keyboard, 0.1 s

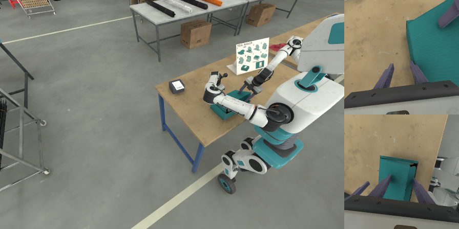R 563 809 837, -12 97 20, 51 23 -83, 76. L 401 872 930, 36 91 21, 51 0 -86, 56. Base. Camera 1721, -1 78 63, 100 1 0

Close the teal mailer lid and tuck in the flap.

R> a1 r1 w2 x1
